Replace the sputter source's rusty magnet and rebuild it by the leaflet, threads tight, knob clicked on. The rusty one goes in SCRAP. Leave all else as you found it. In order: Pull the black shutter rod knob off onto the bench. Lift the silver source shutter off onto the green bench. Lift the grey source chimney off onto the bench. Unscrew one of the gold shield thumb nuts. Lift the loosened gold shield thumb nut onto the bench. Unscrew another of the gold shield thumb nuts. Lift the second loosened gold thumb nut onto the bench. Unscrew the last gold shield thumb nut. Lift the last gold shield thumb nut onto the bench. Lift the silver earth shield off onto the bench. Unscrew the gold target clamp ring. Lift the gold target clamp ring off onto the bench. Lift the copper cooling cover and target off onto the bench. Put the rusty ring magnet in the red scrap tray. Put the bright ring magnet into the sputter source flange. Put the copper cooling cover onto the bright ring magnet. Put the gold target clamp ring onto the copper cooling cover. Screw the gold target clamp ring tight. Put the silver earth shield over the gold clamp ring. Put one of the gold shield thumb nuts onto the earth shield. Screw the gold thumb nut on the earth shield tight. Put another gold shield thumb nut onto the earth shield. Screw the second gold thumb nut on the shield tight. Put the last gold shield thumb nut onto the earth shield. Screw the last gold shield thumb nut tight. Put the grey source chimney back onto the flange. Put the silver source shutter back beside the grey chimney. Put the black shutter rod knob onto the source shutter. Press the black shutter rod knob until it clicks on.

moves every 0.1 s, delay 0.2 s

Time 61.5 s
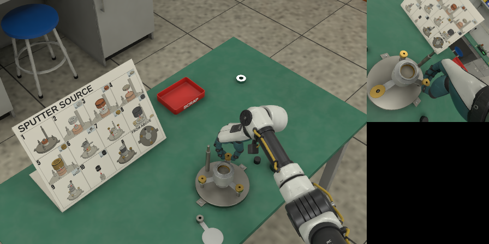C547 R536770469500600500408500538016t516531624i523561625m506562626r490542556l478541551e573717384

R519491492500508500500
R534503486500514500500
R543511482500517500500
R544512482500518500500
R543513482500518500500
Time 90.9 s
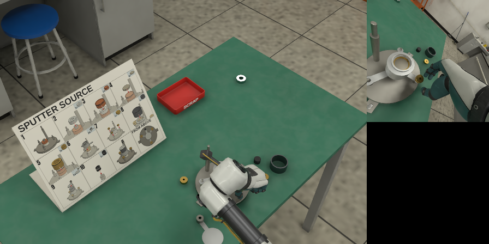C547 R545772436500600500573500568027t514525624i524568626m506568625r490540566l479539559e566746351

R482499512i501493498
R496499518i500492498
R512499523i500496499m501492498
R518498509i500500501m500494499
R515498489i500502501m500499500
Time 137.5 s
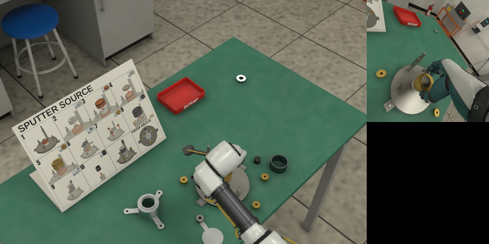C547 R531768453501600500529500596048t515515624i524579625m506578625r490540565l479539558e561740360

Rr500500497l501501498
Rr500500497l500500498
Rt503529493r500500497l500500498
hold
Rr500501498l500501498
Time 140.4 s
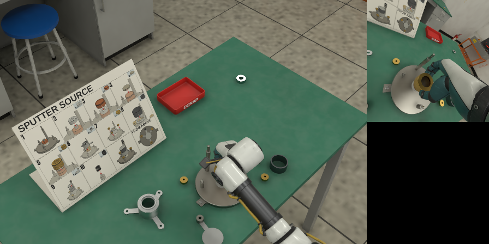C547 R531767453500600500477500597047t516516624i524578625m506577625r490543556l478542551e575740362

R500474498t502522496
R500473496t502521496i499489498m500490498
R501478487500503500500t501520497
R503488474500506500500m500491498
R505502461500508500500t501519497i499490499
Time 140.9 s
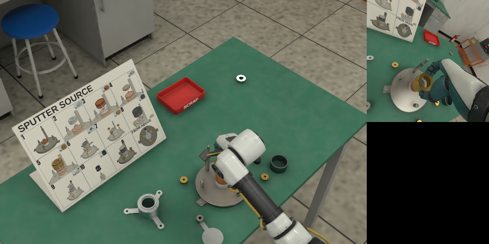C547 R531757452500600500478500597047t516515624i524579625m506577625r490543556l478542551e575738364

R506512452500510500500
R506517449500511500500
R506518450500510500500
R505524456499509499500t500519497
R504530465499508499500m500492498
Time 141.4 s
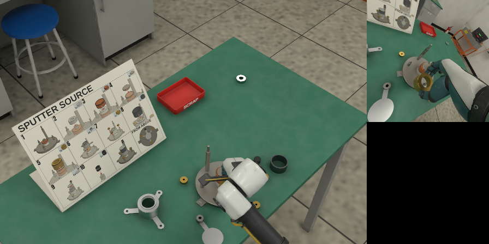C547 R534761430500600501494499600047t516515625i524578625m506577625r490543556l478542551e579747350

R502532480
R501531492
R500523499
R499514499
R499505499
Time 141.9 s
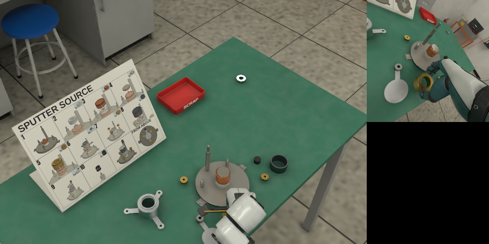C547 R536777418500600500503500600047t515515625i524578625m506577625r490543556l478542551e580753332

hold
hold
Rt501514498i499493499m500494499
R500497499t500505500i500498500m500498500
Rt500499500i500501500m500501500
Rt500497500i500503500m500503500
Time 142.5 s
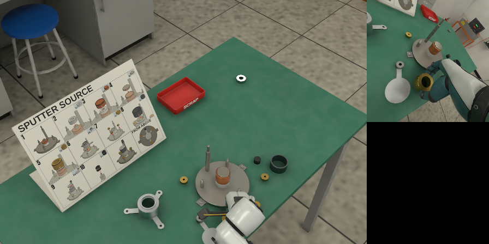C547 R536780418500600500503500600047t516515625i524578625m506577626r490543556l478542551e580753331

Rt500496500i500505500m500505500
Rt500493500i500507500m500508500r500498503l501498502
Rt500495500i500504500m500506500r500499503l500499503
Rt500498500r500498506l501498505
R499499500r500499505l500499503
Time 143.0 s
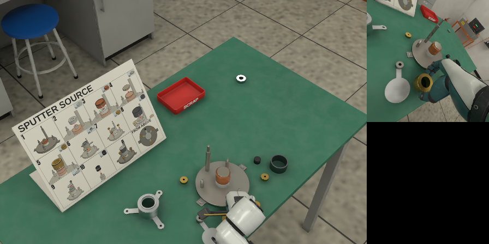C547 R536779418500600500503500600059t515509625i524584626m506583626r490542557l478542551e580753331

R499500500r500500504l501498503
Rr500500502l501499503
Rm500499500r500500502
Rr500500502
Rr500500502l500500501
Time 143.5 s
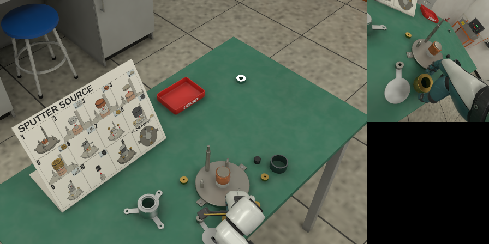C547 R536780419500600500503500600064t515507625i524586626m506586626r490541564l479539557e580753331

R499493499
R499484499
R499473503t500503500i500496500m500496500
R499466508500501500500
R497469520500502500500t500503500
R495478537500503500500t500499500
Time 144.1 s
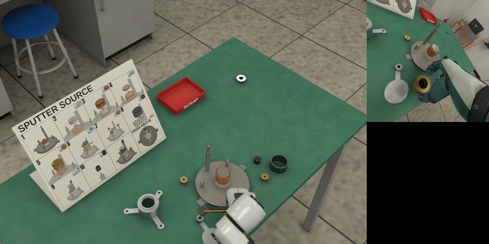C547 R536774419500600500503500600061t515508625i524585626m506585626r490541566l479539559e579753333

R493487548500504500500t500504500i500497500m500497499r500500499
R492489552500504500500t500502500i500499500m500500499r500499500
R493490549500504500500t500505499i500497499m500498499r500500499
R494492545501503500500t500500499i500501500m500502501r499500500
R495500533501502500500i500502500m500501501
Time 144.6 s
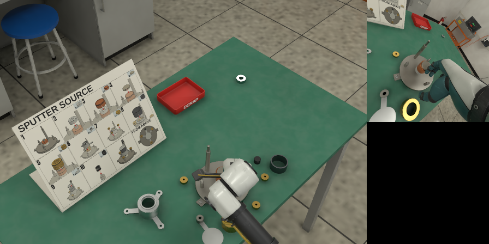C547 R533764439500600499508501600053t515512625i524580626m506580625r490540566l479539559e572746352

R498511516m500501500
R499519503t500505500i500495500m500494499
R500520498i500495500r501500500
R500513498t500505500i500495500m500495500
R500506498t499504500i500495500m500496500
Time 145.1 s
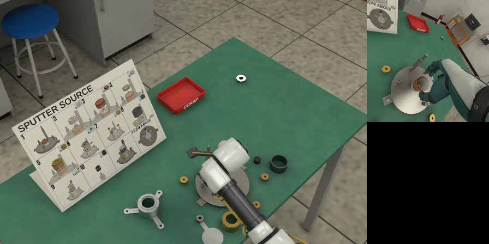C547 R531767453500600499512501599052t515513624i524580625m506580625r489540566l479539559e566740361

Ri500495500m500496500
Rt500498500i500495500m500496500
Rt500501500i500499500m501500500
Rt501508499i499497499m500498499r500500499
Rt501515498i499494498m500495498r500500497l500500498
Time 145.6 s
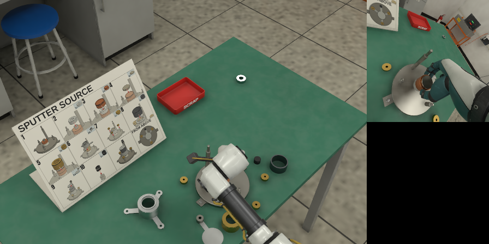C547 R531771453500600500512500599041t515517624i524574626m506573625r490540566l479539559e566741360

Rt501517497i499491498m499492498l501500497
Rr500500497
Rt501516497i499490499m500492498r500500497l501501497
Rm500492498
Rr499500497l500500498
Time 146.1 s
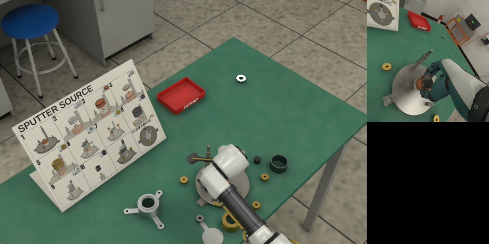C547 R531771453500600500512500599038t515519624i524573625m506572625r491540563l479539557e566741359

Ri499491498l500500498
R500497498r500501497l500500498
hold
Rr500501498l500501499
hold
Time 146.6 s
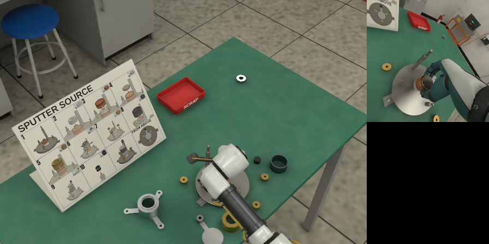C547 R531771453500600500512500599038t515519624i524572625m506572625r490540559l479539553e566741359

hold
R500488498r500501499l500501499
R500479498
R497472497
R491472494
R476488488500499500500
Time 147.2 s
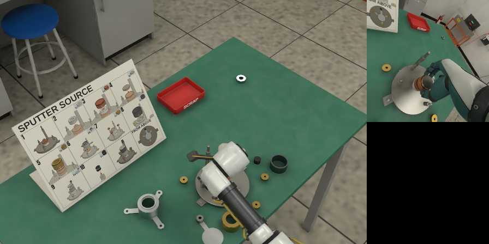C547 R531767453500600500512500599037t515520624i524573625m506572625r490542556l478541551e566741360

R461507481500497500500
R453519476500496500500
R452520476501496500500
R452521476500497500500
R455522478500497500500
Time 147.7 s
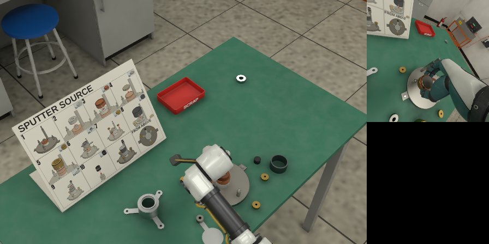C547 R517766446500600500508500600037t515519624i524572625m506572625r490542556l478541551e554742355

R469524484
R484527491500498500500
R495523496
R499514498
R501505499501500501500
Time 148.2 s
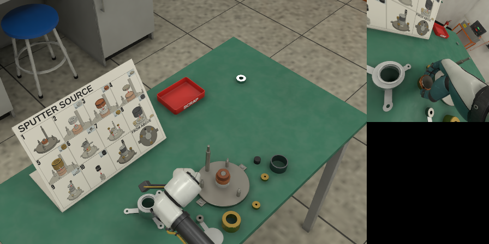C547 R498779437501600500503500600037t515519624i524572625m506572625r490542556l478541551e542742346

hold
hold
hold
Rt501513498i499493499m500494499r500501500
Rt500504500i500498500m500498500
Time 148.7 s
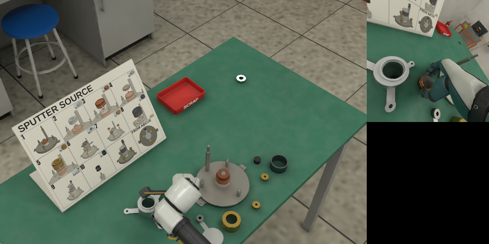C547 R498784437500600500503500600037t515519624i524572625m506572625r490542556l478541551e542742346

Rt500499500i500501500m500501500r500499500
Rt500497500i500503500m500503500r500499500
Rt500496500i500505500m500505500
Rt500493500i500508500m500508500r500500503l500500503
Rt500495500r500499504l500499503
